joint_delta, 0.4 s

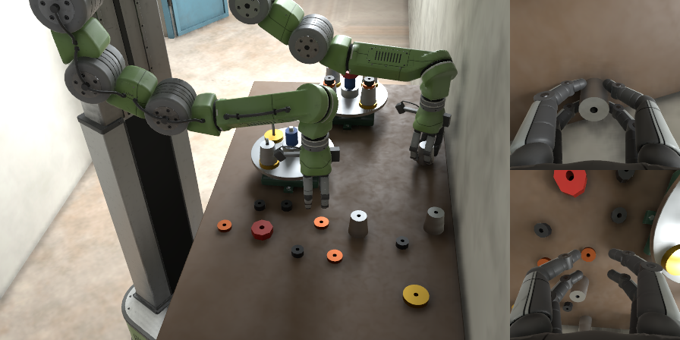R joints -33 3 46 50 138 123 41, 474 55 80, -1 0 -100, -63 78 1, 40, tips 18 -28 146, 18 28 147, -18 28 146, -18 -28 147. L joints 23 32 10 44 147 104 42, 571 410 21, 0 0 -100, -13 99 0, 23, tips 19 18 147, 18 -20 147, -18 -21 147, -18 18 147. Torso joints 827. Base. Camera 1071 -732 960, -55 55 -63, 75 65 -8

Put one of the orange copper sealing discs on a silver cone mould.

R514560399470559382561500t500500500i500500500m500501500r500500500 L500483519518487528487484t500489496i500515495m500514495r500486495 B500500500
